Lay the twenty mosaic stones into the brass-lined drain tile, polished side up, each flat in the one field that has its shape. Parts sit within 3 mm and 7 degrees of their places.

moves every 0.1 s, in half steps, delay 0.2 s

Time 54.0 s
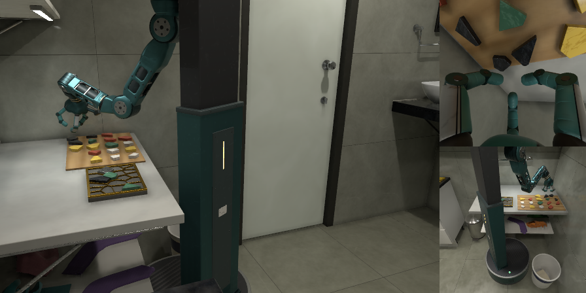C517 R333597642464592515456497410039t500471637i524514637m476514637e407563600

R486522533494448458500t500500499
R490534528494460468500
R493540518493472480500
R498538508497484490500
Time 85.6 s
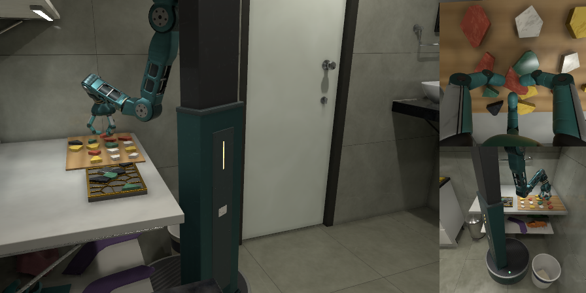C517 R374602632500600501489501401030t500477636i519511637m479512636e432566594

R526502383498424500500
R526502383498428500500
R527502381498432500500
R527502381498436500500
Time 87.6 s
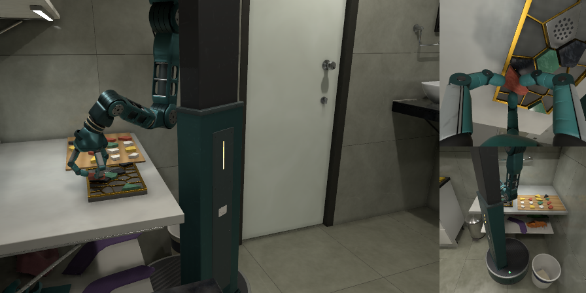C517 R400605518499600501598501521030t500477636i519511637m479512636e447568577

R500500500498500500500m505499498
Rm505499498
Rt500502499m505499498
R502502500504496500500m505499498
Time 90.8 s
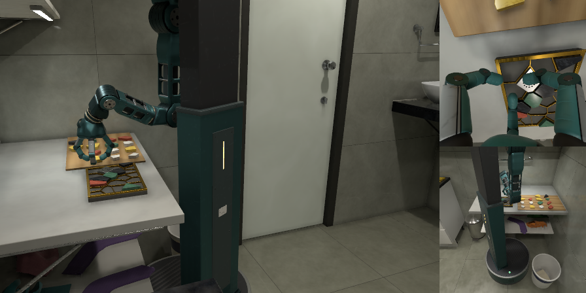C517 R389603552499600501595501469038t500473636i524514636m476514637e452568588

R460500614502556502500
R460500612502556500500
R462502604502550500500
R467504592502544500500
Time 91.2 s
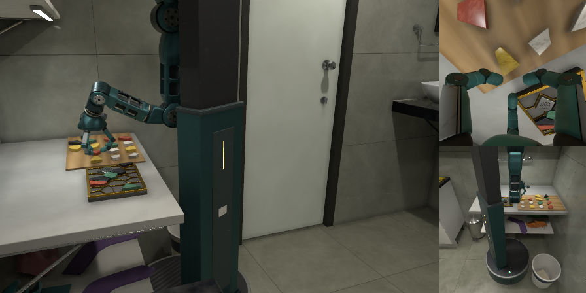C517 R381603577500600500574500433038t500473636i524514636m476514637e452568587

R472508575502538500500
R479512559502530500500
R486516537502518502500
R493516518502508502500
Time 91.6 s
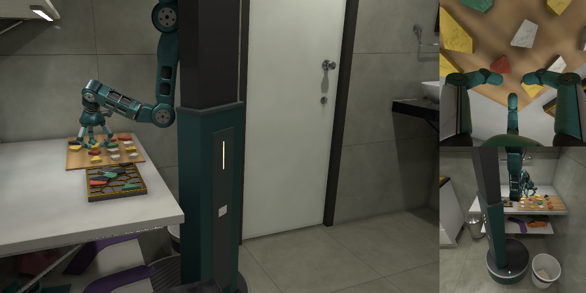C517 R374604597500600499547499412038t500473636i524514636m476514637e445568587

R498512506
hold
R500500500500500500500
hold
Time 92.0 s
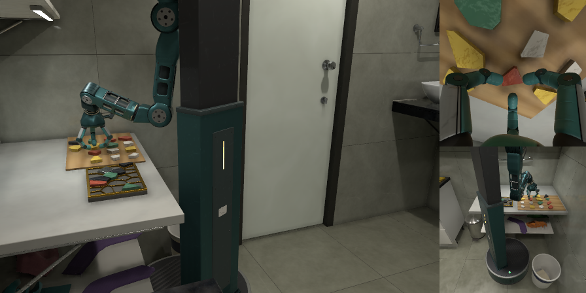C517 R372607602499600500540500408038t500473636i524514636m476514637e443568587

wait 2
R500502500e502492500
Re504482500
Re504476500
Re506472500
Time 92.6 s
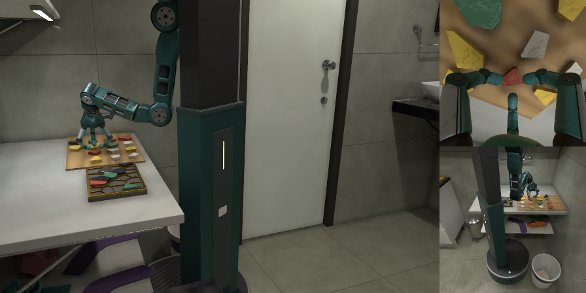C517 R372608602500600500539500408038t500473636i524514636m476514637e443567587

Re506468500
Re506464500
Re504462500
Re504460500
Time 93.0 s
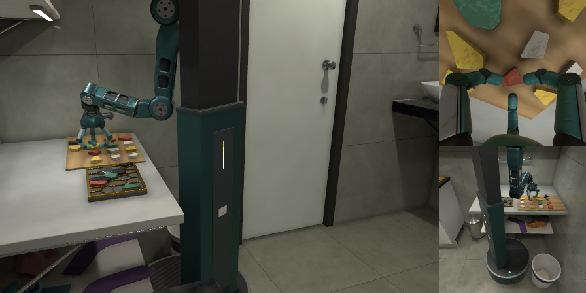C517 R372608602500600500540500408038t500473636i524514636m476514637e444562587

Re502460500
R500500500e502460500
Re500460500
Re500460500
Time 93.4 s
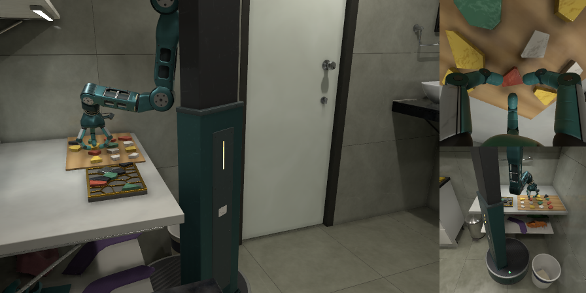C517 R372608602500600500540500408038t500473636i524514636m476514637e445553587

Re498464500
R500498500e498470500
Re498478500
hold
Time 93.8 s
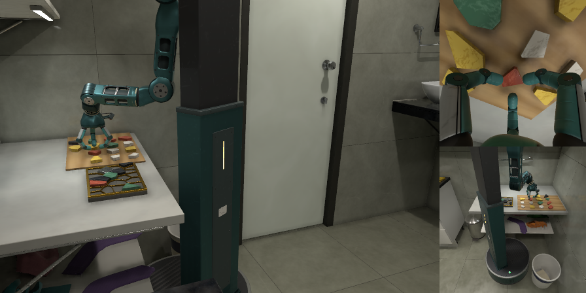C517 R372608602500600500540500408038t500473636i524514636m476514637e445545587

Re498490500
hold
hold
hold
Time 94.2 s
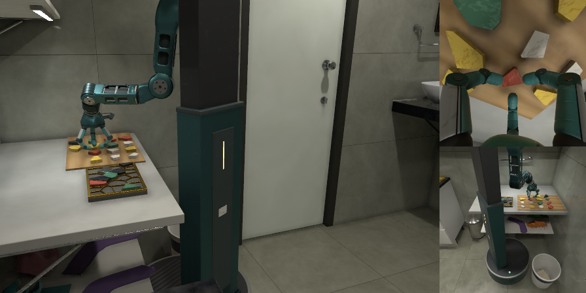C517 R372608602500600500540500408038t500473636i524514636m476514637e445541587

hold
R500510500
R500522500
R500522500
R500516500t500503501i498499500m503498500
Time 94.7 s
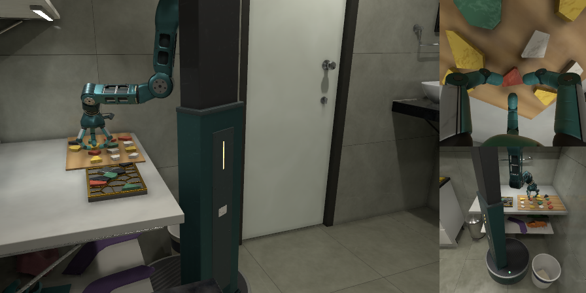C517 R372609602500600500540500408038t500473636i524514636m476514637e445541587

Rt500505501i496497500m505497500
Rt500505500
Rt500504500i496497500m505497500
R500500500500500498500t500503500i496497500m505497500
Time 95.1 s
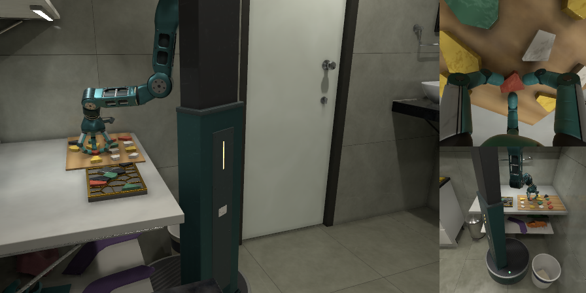C517 R372612602500600500539500408034t500475637i522513637m479512637e444541587

Rt500498499i496497500m500500499
Rt500500498i498499498m503498497
Rt500503497i495497496m506497496
R500498502
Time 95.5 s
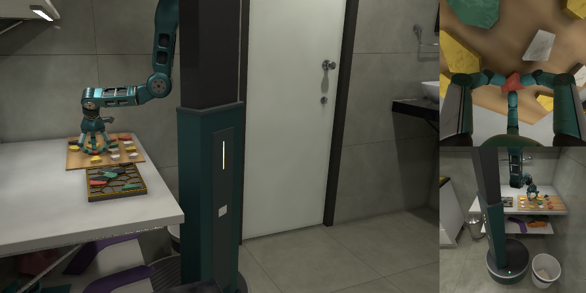C517 R372612602500600500540500408029t500477638i519511637m481511638e443541587

R500486500
R500474498500506500500
R501462486500526502500i497498498
R503458474500550506500
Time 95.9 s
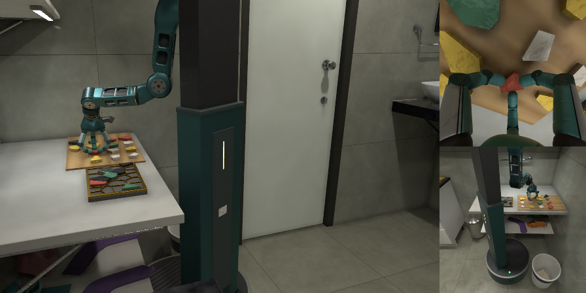C517 R372611602500600500539500408028t500476636i518511636m481511637e444541587

R508462464497570518500
R510468457494580530500t500505498i496497497m507495496
R515474455488578539500t500505497i495497496m507495495
R519480453480576545500t500506497i495496496m508494495
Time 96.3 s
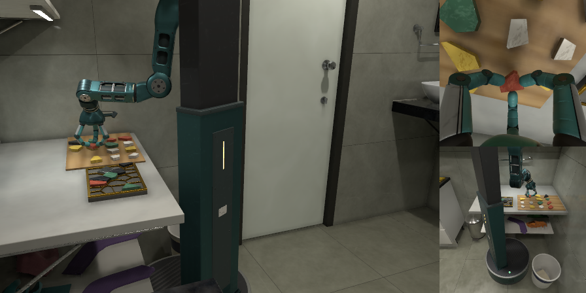C517 R373603597493600500507500400028t500476636i518511636m481511637e443541587

R523486449470576540500m508494495
R525490445460578532500i495496497m507494495
R527494443451578519500i495496497m507494495
R531496442445578509500i495496497m507494495
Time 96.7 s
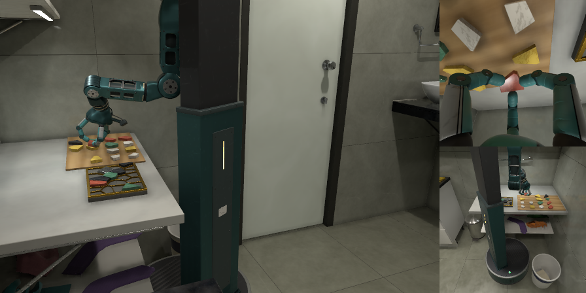C517 R375598587463593499454481413028t500476637i518511636m481511637e453541588

R535498440442578499500i495496497m507494495
R539498438440576491500i495496497m507494495
R543500440443576483500i495496497m507494495
R545500442445576477500i495496497m507494495
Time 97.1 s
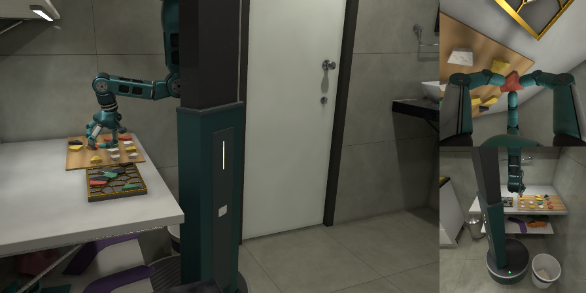C517 R382597574452587492419452466028t500476637i518511636m481511637e460541589

R547504443450576469500i495496497m507494495
R549506445458576462500i495496497m507493495
R549508451470576454500i495496497m507493495
R546510456485574451500i495496497m507493495
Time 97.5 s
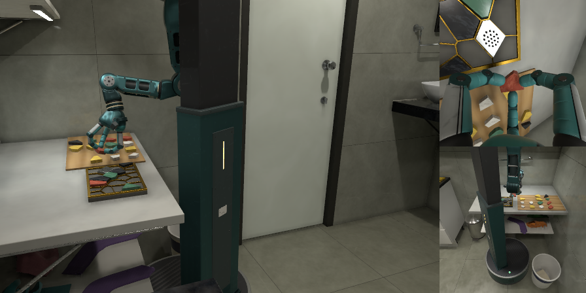C517 R393597560461590483414470540028t500476637i518511636m481511637e466540590

R544512460499572452500i495496497m507493495
R544514462506570456500i495496497m507493495
R546512464508572466500i495496497m507493495
R552510469507576476500i495496497m507493495
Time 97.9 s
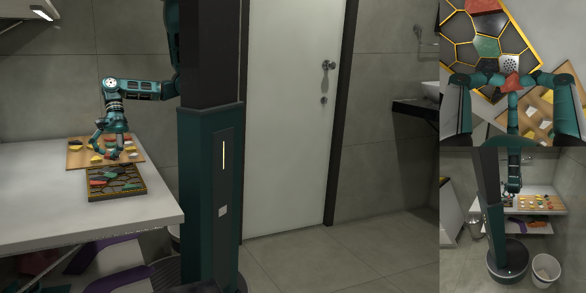C517 R403600552483598490438497579028t500476637i518511636m481511637e465540591

R558508473505578486500i496496497m507493495
R555506477500576496500i496496497m507493495
R545506484500564500500i496496497m507493494
R535506490498550500500i496496497m507493494
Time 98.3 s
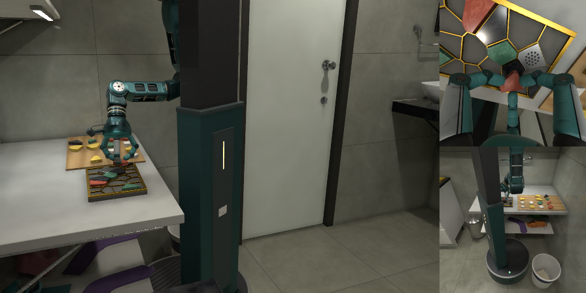C517 R414602545500600501489500599028t500476637i518511636m481511637e468539597

R524508493498536502500i496496497m507493494
R516508495498526502500i496496497m507493494
R510510497498516500500i496496497m507493494
R508512498500508500500i496496497m507493494
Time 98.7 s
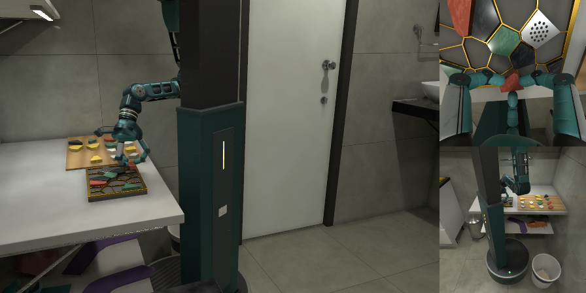C517 R422604543500600500528500596028t500476637i518511636m481511637e471536608

R504508500i496496498m507493495
Ri496496498m507492495
Ri496496498m507492495
Ri496496497m507492494
